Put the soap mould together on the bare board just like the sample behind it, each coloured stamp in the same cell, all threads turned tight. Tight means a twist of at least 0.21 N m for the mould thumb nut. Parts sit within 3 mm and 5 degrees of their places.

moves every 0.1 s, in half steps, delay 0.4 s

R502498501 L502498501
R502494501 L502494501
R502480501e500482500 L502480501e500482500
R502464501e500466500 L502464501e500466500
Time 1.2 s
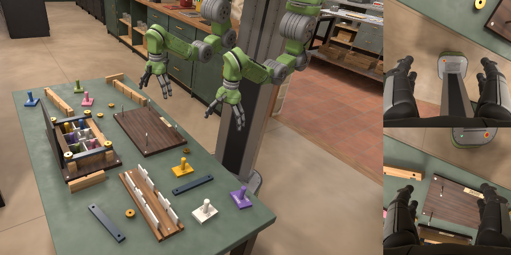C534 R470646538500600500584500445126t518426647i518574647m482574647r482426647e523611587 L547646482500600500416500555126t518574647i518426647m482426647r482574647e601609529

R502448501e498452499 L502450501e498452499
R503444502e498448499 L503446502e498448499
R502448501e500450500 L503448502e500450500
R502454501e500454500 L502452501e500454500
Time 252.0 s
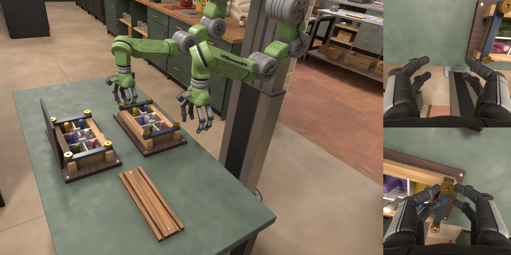C534 R439655520500600500424500564024t518481646i518520647m482520647r482480646e501595566 L515636456500600500441500581069t518543647i518457646m482458646r482542647e577593499

R506498495499554502500t500509496i500484494m500487494r500512495
R510500490500586500500t500521491i500471487m500475487r500525487
R510498485500610500500t500526487i500464481m500469481r500531481
R507498483500620500500t500524489i500466482m500478487r500522487
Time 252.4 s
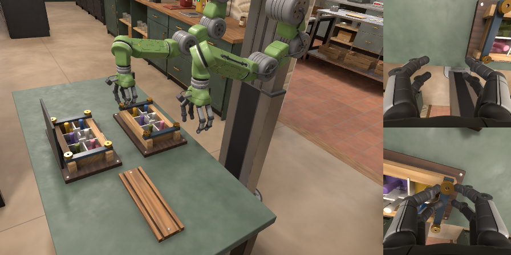C534 R439655520500600500425500567023t518481647i518520647m482515646r482484646e501595566 L515636456500600500441500581069t518543647i518457646m482458646r482542647e577593499

R502498482499624502500i500467483m500480489r500520489
R500498483500624500500t500522490i500468484m500481490r500519490
R496498485498622499500i500469485m500482490r500518490
R492498487498622499500t500521491i500470486m500483491
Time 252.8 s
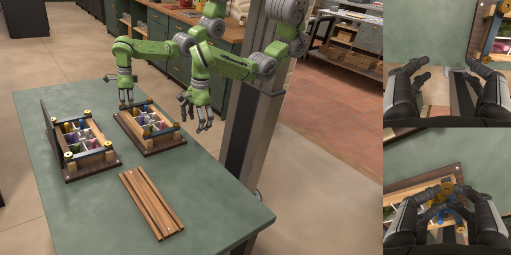C534 R440655518500600500480500598018t518483646i518517646m482504641r482494642e502597565 L515636456500600500441500581069t518543647i518457646m482458646r482542647e577593499

R488498489500622500500t500520491i500471486r500517491
R487498491500624500500m500484491
R485498494500624500500t501520492i500472487m500485492r500516492
R483498500500622500500t501519492
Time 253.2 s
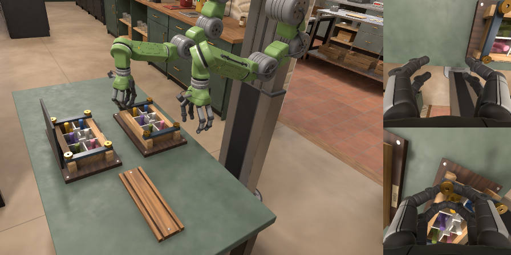C534 R439655514500600500561500579018t518483646i518517646m482504642r482494642e500599562 L515636456500600500441500581069t518543647i518457646m482458646r482542647e577593499

R483498503500624500500i500473487
R484498509500624500500
R487498513500624500500i500474488m500486493r500514492
R490498515500622500500t500518492m500487493
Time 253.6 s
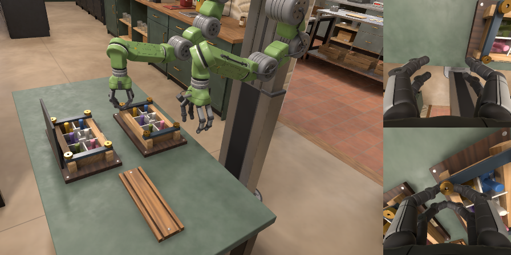C534 R436655512500600500600500504019t518483646i518517646m482504642r482494642e497600560 L515636456500600500441500581069t518543647i518457646m482458646r482542647e577593499

R493498517500622500500r500514493
R496498519500622500500t500518493i500475489
R501498520500624500500
R505498521500624500500
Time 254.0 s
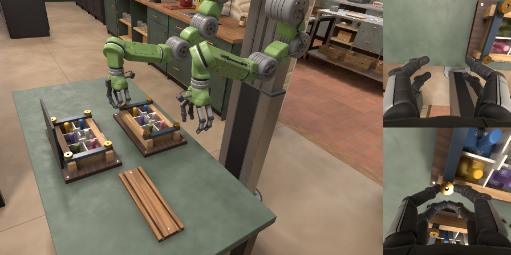C534 R432655514500600500568500426019t519483646i518517646m482505642r482494642e494601560 L515636456500600500441500581069t518543647i518457646m482458646r482542647e577593499

R508498520500624500500
R512498518500622500500t500517493i500475489m500488494r500513494
R514498515500618500500t500516493i500476489m500489494r500512494
R515498510500602500500i500476490m500489495
